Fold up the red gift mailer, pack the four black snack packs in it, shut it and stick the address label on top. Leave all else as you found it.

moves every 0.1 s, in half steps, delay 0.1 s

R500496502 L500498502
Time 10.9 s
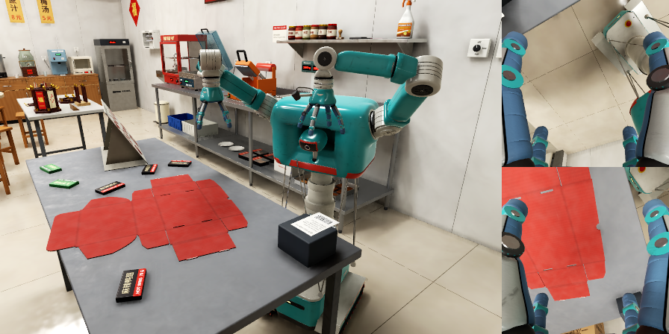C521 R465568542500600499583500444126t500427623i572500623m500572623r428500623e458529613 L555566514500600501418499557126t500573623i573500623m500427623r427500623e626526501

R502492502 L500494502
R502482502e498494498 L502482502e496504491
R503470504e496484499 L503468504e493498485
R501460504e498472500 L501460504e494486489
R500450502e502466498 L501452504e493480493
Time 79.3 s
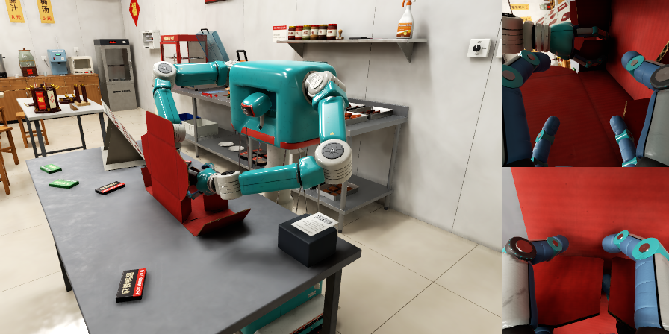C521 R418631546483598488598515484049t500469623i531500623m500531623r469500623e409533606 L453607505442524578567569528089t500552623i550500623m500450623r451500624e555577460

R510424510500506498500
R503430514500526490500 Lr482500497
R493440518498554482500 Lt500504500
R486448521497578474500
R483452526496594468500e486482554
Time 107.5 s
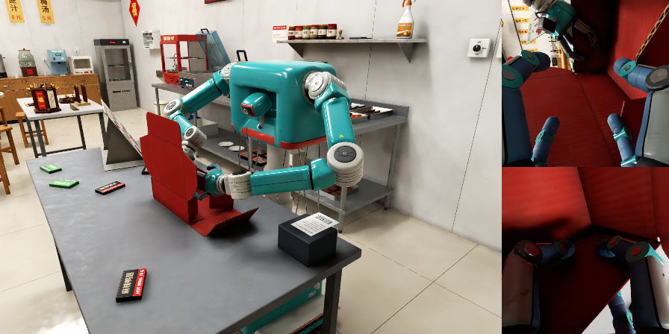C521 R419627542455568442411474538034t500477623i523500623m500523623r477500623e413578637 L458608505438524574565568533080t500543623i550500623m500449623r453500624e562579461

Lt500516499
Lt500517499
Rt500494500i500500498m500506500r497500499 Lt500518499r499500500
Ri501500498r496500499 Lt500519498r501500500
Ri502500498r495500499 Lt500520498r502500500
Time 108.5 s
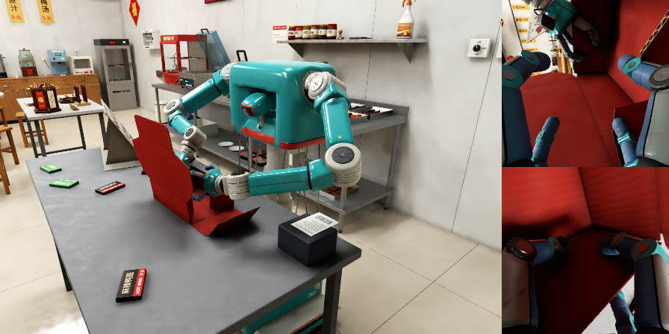C521 R420627541457568441410473535045t500471623i528500622m500529623r471500622e412577637 L457609505437524574565568533088t500550623i550500623m500449623r448500623e562580461

R495492503i501500501 Lr502500500
R495494503499502506500
hold
Lt500515497
Rt500502500 Lr500500501
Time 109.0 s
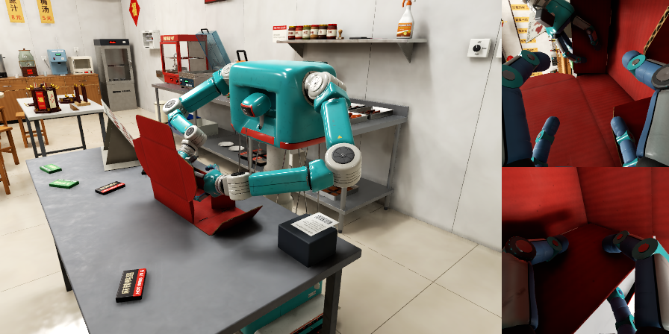C521 R419626541455567441410468531047t500469623i530500623m500529623r471500623e412576637 L457608505437524574565568533090t500553623i550500623m500449623r450500623e562580461

R497500505i497500499m500497499r503500499 Lt500514497
R495504505t500512496i484500494m500484494r516500494
R495508505502502500500t500520492i473500488m500473488r527500488
R495512507t500520491i471500486m500474487r526500487 Lt500513498r499500500
R495514507t500510496i479500491m500487494r514500494 L508504500
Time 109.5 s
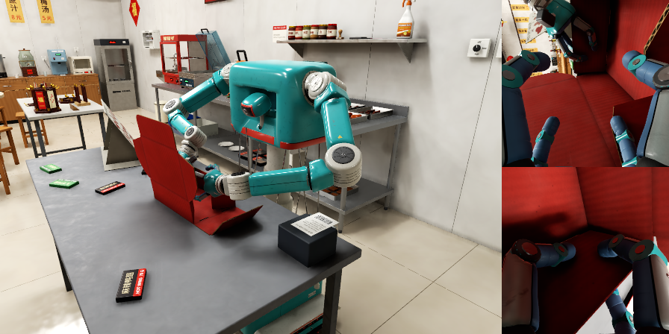C521 R419626541455567441411468531017t500482619i522500621m500512616r483500619e412577637 L457608505437524574565568533090t500553623i550500623m500449623r450500624e562580461

R497514507t500499502i489500497m500500502r506500499 L515492493e511486492
R497514505t500494504i494500499m500505504r501500501 L520478488t500511499
R495514505500500500500t500493504i497500500m500508505r498500502 L520468490500498500500t500508499
Rt500495502i498500500m500509505r495500503 L520468496500494500500t500502500
Rt500492502i506500502m500515505r486500505 L513474504500494500500t500491501
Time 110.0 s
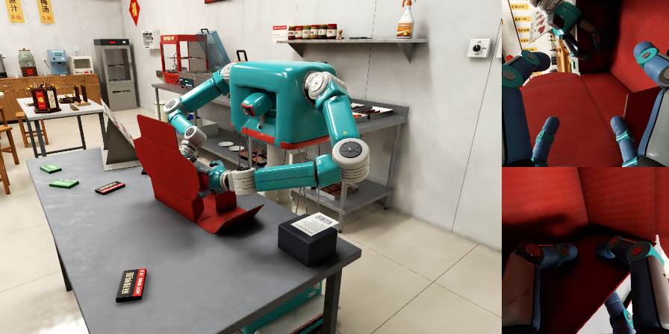C521 R419626542456568441410468530022t500479622i523500622m500514619r484500619e412577637 L462604503437524573565568534101t500564622i550500623m500449623r450500624e565576459

Rt500494501i507500502r484500504 L505480507500496500500t500488502
Ri507500502 Lt500489501
Rr496500500
Ri502500500m500502500r501500500
hold
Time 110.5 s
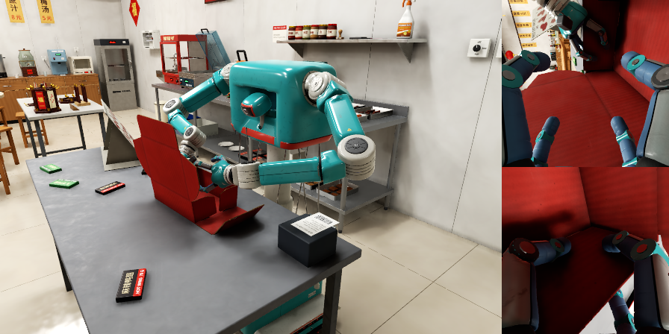C521 R420627542457568441410469530042t500472623i530500624m500527623r470500623e412576637 L463601504435525572564568535088t500551623i550500623m500449623r450500624e569573458

hold
Ri499500500
Ri498500500
Ri497500499 L498500500
hold
Ri497500499
Ri496500499
hold
L504504501500498502500
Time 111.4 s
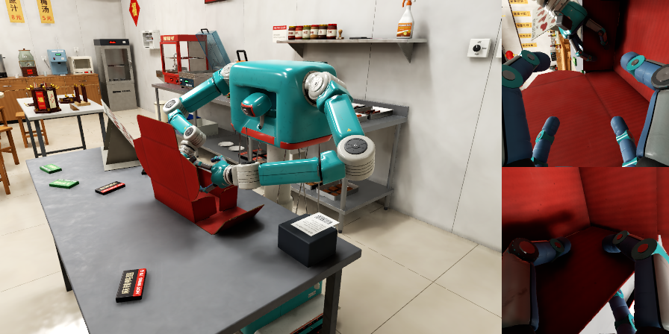C521 R419627542457568441410469530043t500472623i530500623m500528623r472500624e412576637 L463601504435524572564568535088t500551623i550500623m500449623r450500624e568573458

Ri495500499 L511512502498496502500
L509518504498496502500
L504518501
Ri495500499 L500518500
L498516500
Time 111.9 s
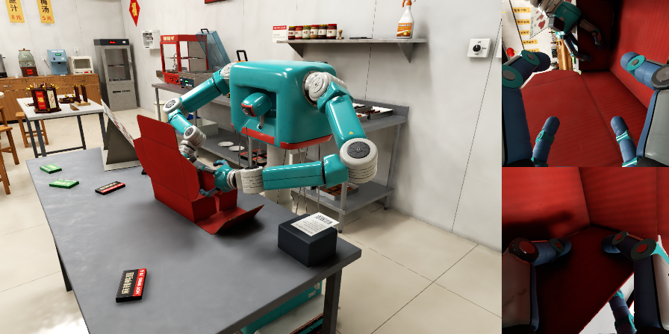C521 R419627542457568441410469530043t500472623i530500624m500528623r472500624e412576637 L464605504433524570562569536088t500551623i550500623m500449623r450500624e571576459

Ri494500499 L498514502500500498500
Ri494500498 L500518502
L500520502r495500499
Ri494500498 L499520504t500504500r493500499
Ri494500498 Lt500506500r490500499
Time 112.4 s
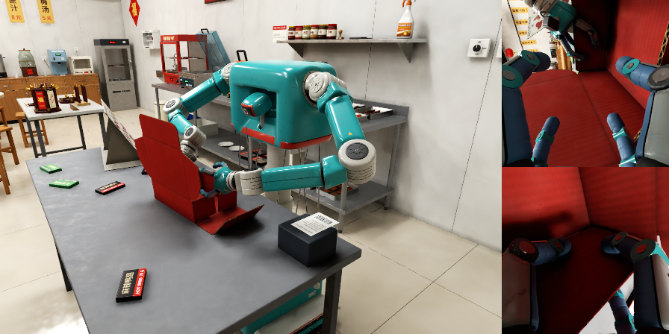C521 R419627542457568441410469530043t500472623i529500623m500528623r472500624e412576637 L464607504433525570562570536083t500546623i550500623m500449623r457500624e570577460

Lt500507500r487500499
Ri493500498 Lt500508500r486500499
Lr484500498
Lt500508499r483500498
Rt500501500i494500498m500499500r502500500 L502516498t500508499r482500497
R497512505498500502500t500505500i498500500m500495500r506500500 Lr481500497
R499512506498494502500i499500500 Lr480500497
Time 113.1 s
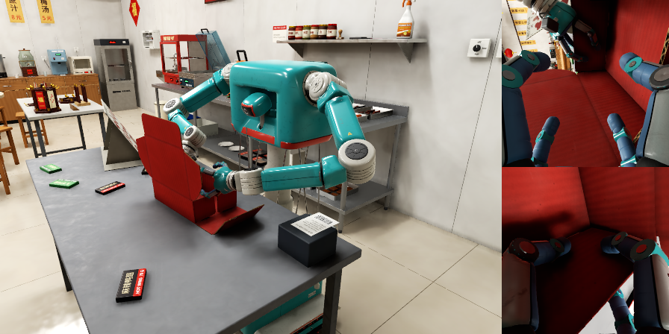C521 R420627542457568441410469530042t500473623i529500623m500527623r473500624e412576637 L464607505433525570563570535087t500550623i550500623m500449623r456500624e570577460

R499512506501494504500t500505500m500494500r506500500 Lt500506499r480500497
R499512504501498504500t500499500m500494500r506500500 Lr481500497
Rm500494500r506500500 Lr483500496
R497512505m500494500r502500500
Rm500494500r501500499
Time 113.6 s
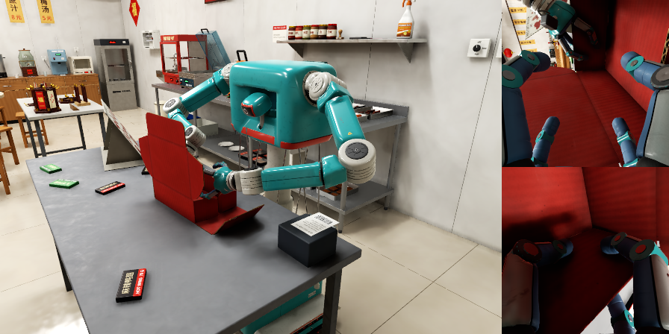C521 R420627542459569440409469527032t500474624i528500623m500519624r479500624e411576637 L464607505433525569563570535088t500551623i550500623m500449623r447500623e570577460

R498510502496500503500m500494500
R498508502m500494500 Lt500505499r491500498
R499506504496500501500m500494500e502504508 Lr492500498
Rt500509497i489500496m500489494r512500495 Lr493500498
R498506502t500522490i470500485m500472480r530500483 Lr494500499
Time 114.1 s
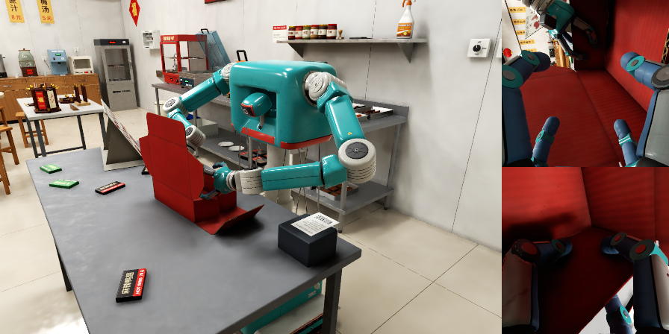C521 R420627541459568439409470527027t500473624i528500623m500514625r479500624e411575638 L464607504432526569562570535088t500551623i550500623m500449623r445500622e570577460

Rt500532480i458500470m500461462r541500466 Lr495500499
Rt500527481i460500468m500462459r541500463 Lt500505500
R502504502t500519486i464500471m500463460 Lr496500499
hold
Rr537500465 Lt500504500r496500500
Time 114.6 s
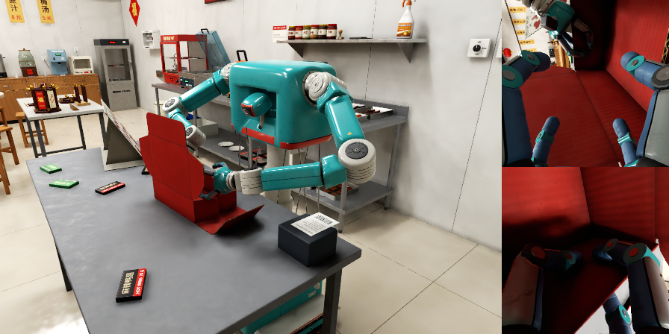C521 R419627542457569441410468528008t500488618i518500620m500509621r486500621e411575637 L464607504433526569563569535088t500551623i550500623m500449623r446500623e570576460

Lr496500500
Rt500518487 Lr497500500
hold
Lr498500499
R503508504 Lt500503499
R503510504 L502516502r498500499
R503514504 Lr498500500
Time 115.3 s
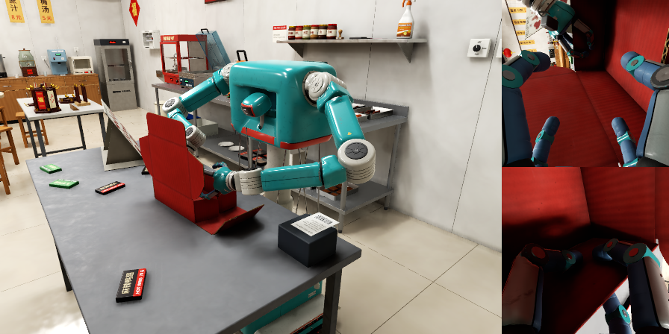C521 R419627542457569441410468528008t500487618i518500620m500509621r486500621e411575637 L464607504433526570563569535088t500551623i550500623m500449623r448500623e570577460

R501518504491496498500i465501471r537501465
R501520504i465501471r537501465
Rt500519486m500464462 Lt500504500
R503522504491496498500
hold
Lr498500499
Lt500505500
Ri466500472m500464463r536500467
Rt500514490i471500480m500469472r531500475
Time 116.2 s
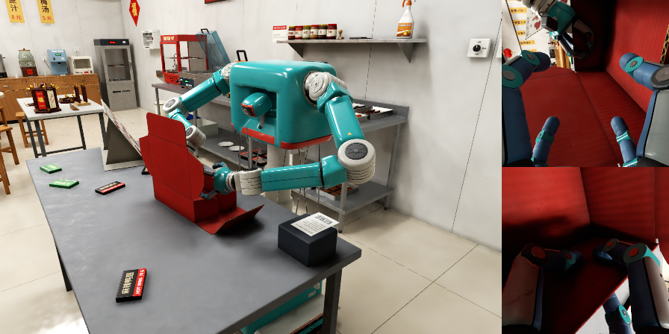C521 R419627542457568441410468528008t500487618i518500620m500509621r486500621e411576637 L464607505433525570563569535087t500550623i550500623m500449623r450500623e570577460

R501524504t500510494i477500486m500474479r526500482 Lr497500500
R503524504491496496500t500507496i481500489m500478483r522500485
R503526504t500505497i484500491m500481486r519500488
Rt500503498i486500493m500483488r517500490
Rt500502499i487500494m500485490r515500492
Ri488500494m500486491r514500492 Lt500505500
Rt500502499
Rt500501499i489500495m500487492r512500493
R500526502
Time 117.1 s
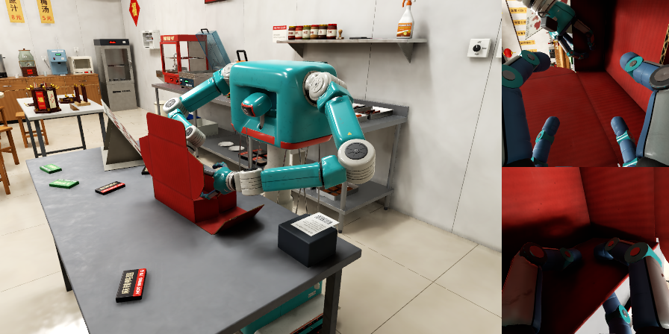C521 R419627542458569441409469529010t500485619i520500621m500508621r486500621e411576637 L464607505433525570563569535088t500551624i550500623m500449623r449500623e570577460

R500528500r512500494 Lt500505499
R498528500t500501500i490500496m500488493
R496530499
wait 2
R496530499491496498500t500504498i485500493m500484489r516500491
Rt500514491i472500482m500472476r528500479 Lt500507499
R497530496491494498500t500521485i464500471m500465464r536500468
Rm500465463r536500467
Ri464500471
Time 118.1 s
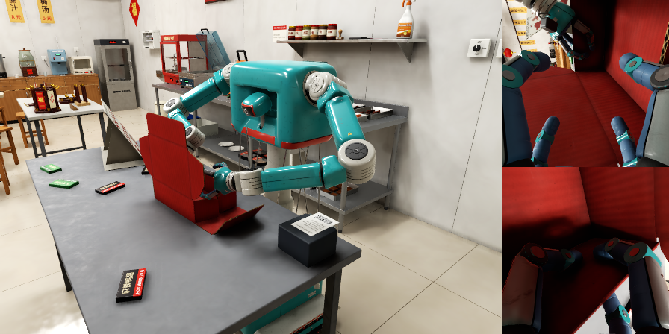C521 R419627542458569441409470529008t500487618i519500621m500508621r486500621e411576637 L464607505433525570563569535087t500550623i550500623m500449623r449500623e569577460

hold
hold
R498530498492494500500
R496530499494494501500 Lt500508499
hold
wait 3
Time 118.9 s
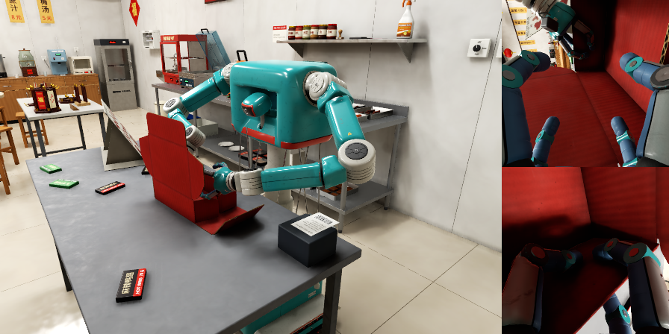C521 R419627542457569441410468528008t500487618i519500620m500508621r486500621e411576637 L464607505433525570563569535087t500550623i550500623m500449623r449500623e569577460

R494530499492496500500
Lt500508499
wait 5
Lt500509499
hold
hold
hold
hold
Rt500517488i467500475m500467468r534500471
Rt500508496i478500489m500481486r521500487
Rt500496503i495500500m500503499r501500499
Rt500492504i502500502m500512502r493500502
Rt500491505i502500503m500515503r492500503
R494530501i502500502m500514503r492500503
Rt500498501m500506501r495500502
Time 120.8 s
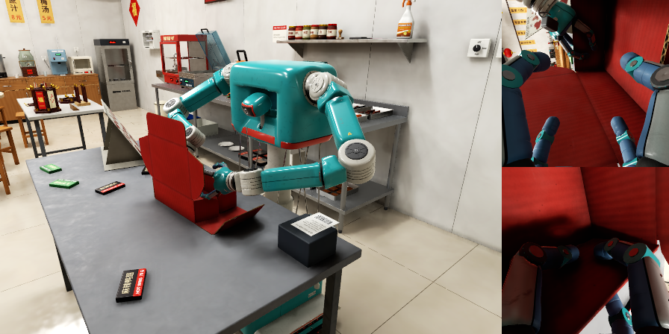C521 R420627541459569440409469528022t500481622i521500623m500516622r481500622e411576637 L464607504433525570563569536088t500551623i550500623m500449623r450500623e569577460

Rm500501500 Lr496500499
Rm500498500r498500501
hold
Lr495500499
Ri499500499r500500501
Rr501500500 Lt500508499
Lr494500499
R491522506498500509500r502500499
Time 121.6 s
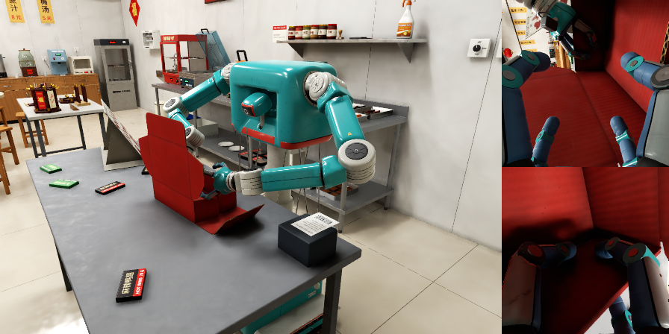C521 R420627541461569439408472527029t500479623i521500623m500521623r477500624e411576638 L464607504433525570563569535088t500551623i550500623m500449623r451500623e570577460

R491520506r502500499
R491518506498500509500r502500499 Lr494500499
R491518508498500511500r503500499 Lr493500499
R491518506500500510500e505510503
R491518508500500508500i499500500r501500500e505508503 Lt500507499
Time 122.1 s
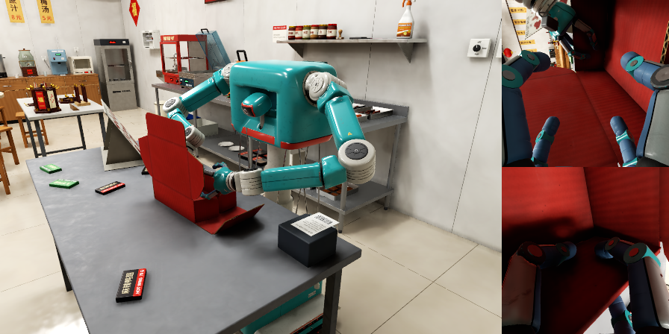C521 R420627541459569441409469526029t500479623i521500623m500521623r478500623e411575637 L464607504433525570563569535088t500551623i550500623m500449623r451500623e570577460

hold
Lr493500499
hold
hold
R491518506499502506500 Lr493500499
R489518508500502508500
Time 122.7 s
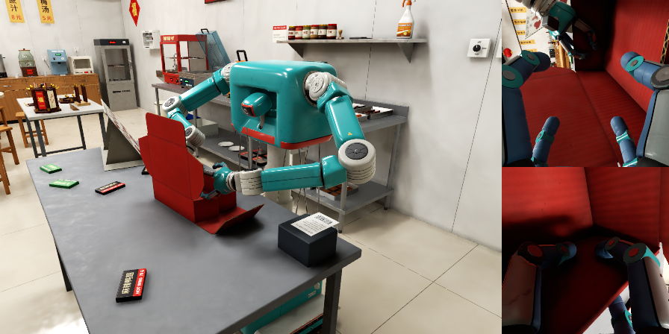C521 R420627541458570441409467526029t500479623i522500623m500521623r479500623e411575636 L464607504433525570563569535088t500551623i550500623m500449623r450500623e570577460

R489518508500500510500i498500500 Lt500506499
R489518508 Lr493500499
hold
R489518508499502506500
Ri497500499 Lr493500499
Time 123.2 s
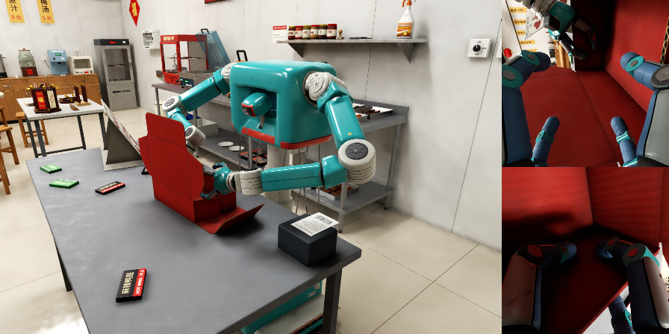C521 R419627542457570443410465525029t500479623i522500624m500521623r479500623e411574636 L464607504433525570563569535088t500551623i550500623m500449623r450500623e570577460

hold
Rt500503500m500497500r503500500
R491516506t500507497i488500495m500490496r510500496
R491514508497502505500t500515493i476500488m500478489r522500489
R493512507t500515492i474500486m500478487r522500487
R493510507495502503500t500511494i478500488m500488493r515500491
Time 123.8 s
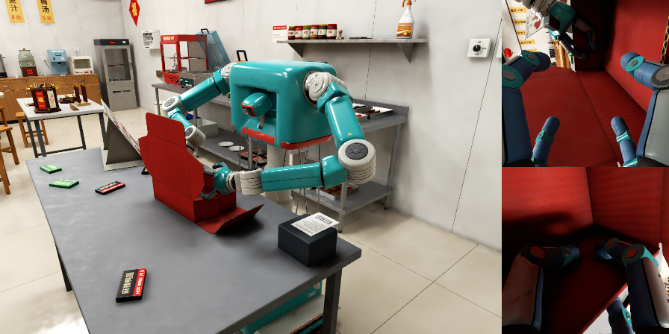C521 R419627542457570443410465525013t500484621i519500623m500510619r485500621e411574636 L464607504433525570563569535088t500551623i550500623m500449623r449500623e570577460

Rt500506497i482500491m500492496r513500493
R495508507t500503499i486500493m500495497r510500495 Lt500506500
Rt500501499i488500494m500497498r508500496
Rt500500499i489500495m500499499r506500497
Rt500499500i492500496m500501500r504500498
Lt500505499
Rt500502499i488500494m500496498r508500496
R493512507t500505497i486500492m500493496r511500494
R491516508 Lt500505499
R491518508t500504498m500495497
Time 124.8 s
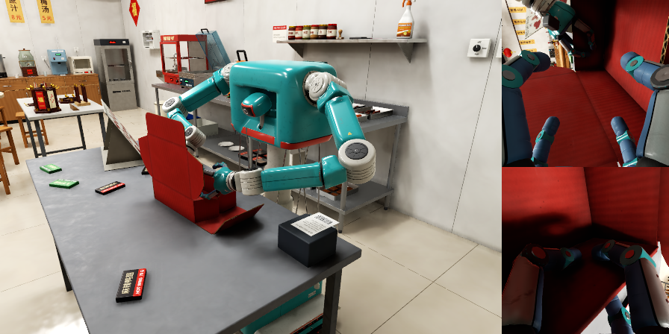C521 R419627542457569442410465526011t500486620i517500623m500510619r485500621e411575636 L464607504433525569563569535088t500551623i550500623m500449623r449500623e570577460

R489520508496500503500t500505498i484500491m500493496r513500493
R489524508t500507497i482500490m500491495r514500492
R487526509
Rt500506497
Rt500505498i484500492m500493496r512500494 Lr494500499
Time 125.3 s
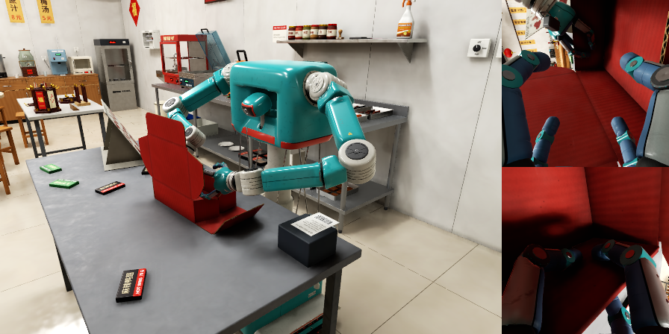C521 R419627542457570443410465526010t500487620i517500622m500510619r486500621e411575636 L464607504433525569563570535087t500550623i550500623m500449623r449500623e570577460

Rt500504498i485500492m500494497r511500494
Ri486500493m500495497r510500495
Rt500503498i489500495m500496498r507500496
Rt500501500i496500499m500499500r503500499
R489524508t500499500i501500500m500501500r499500500
Rt500499500i501500500 Lr495500499
Rm500501500r499500500 Lt500506500
R489526506
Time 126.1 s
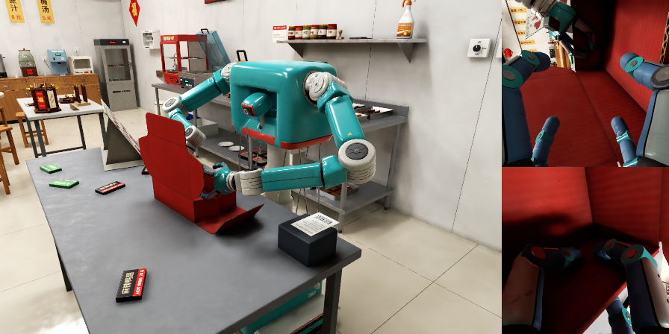C521 R419627542457570442410466526013t500485620i519500623m500511619r485500621e411575636 L464607504433525570563570535087t500550623i550500623m500449623r449500623e570577460

hold
Lt500506499
hold
Ri500500499
hold
Rt500497500i502500499m500502500r497500500
Ri503500499r496500500
R489526506495500503500i503500500m500503500 Lt500507499
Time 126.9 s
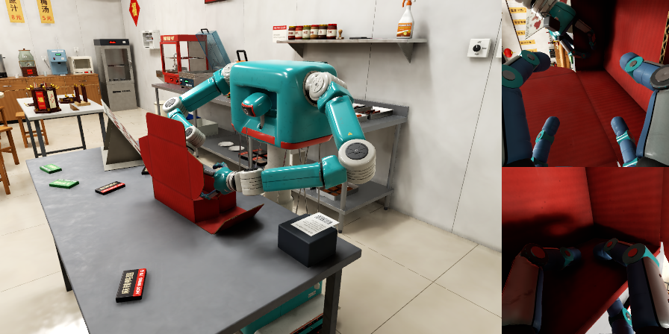C521 R419628542457570443410466526014t500485620i520500622m500512619r484500621e411575636 L464607504433525569563570535087t500550623i550500623m500449623r449500623e570577460

Rm500501500r497500500
R489526504495500505500i500500501
R489528504493500505500t500501500r500500501
Rr501500500
R489528506495500505500
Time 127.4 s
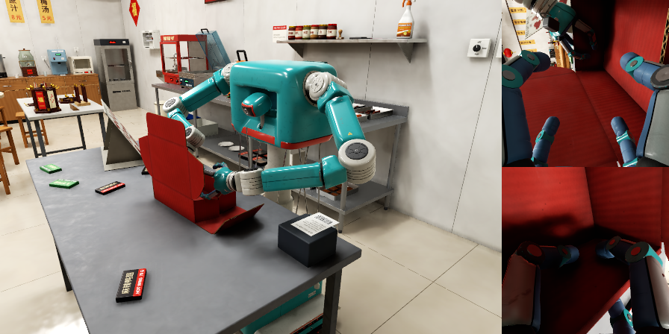C521 R419628541459570441409468526018t500482620i522500623m500514619r480500621e411575637 L464607504433525570563569535088t500551623i550500623m500449623r449500623e570577460

Rr502500500
Lr495500499
hold
Rt500497501i502500500m500504501r499500500
R491528506t500494502i503500500m500507502r496500501
R491530504493500505500t500493502m500509503r494500501 Lt500506500
